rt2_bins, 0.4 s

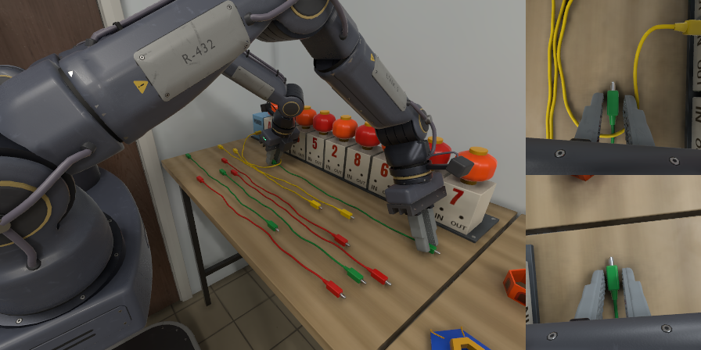R 608 -352 16, -2 -42 -91, -100 3 1, 18. L 615 141 16, 2 42 -91, 100 -4 0, 21. Base. Camera 143 -515 379, 49 74 -46, 82 -57 -5

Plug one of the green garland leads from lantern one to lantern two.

0 128 128 129 128 128 128 255 128 128 130 128 128 128 255 128 128 128
